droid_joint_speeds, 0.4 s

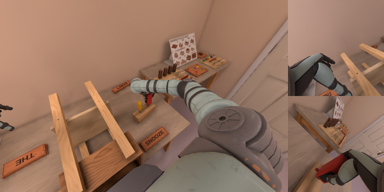R joints 47 49 -61 70 75 -112 162, 498 -421 900, 1 -2 -100, -3 -100 2, 37, tips 13 16 104, 18 66 105, 3 66 105. L joints 66 73 -54 116 86 -70 93, 499 179 1185, 3 -39 -92, -100 -5 -1, 60, tips 13 10 103, 13 -88 104, 5 -36 62. Torso joints 378. Base. Head -37 45. Camera 68 -49 1510, 55 -42 -72, -60 -80 1

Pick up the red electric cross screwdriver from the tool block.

[0.04, 0.11, 0.05, 0.18, 0.16, -0.20, 0.10, 0.73, 0.000, 0.000, 0.000, 0.000, 0.000, 0.000, 0.000, 0.000, 0.000, 0.00, 0.01, 0.00, 0.01, 0.00, 0.00, 0.00, 0.25, 0.000, 0.000, 0.000, 0.000, 0.000, 0.000, 0.000, 0.000, 0.000, 0.000, 0.000, 0.000, 0.000, 0.00, 0.00]
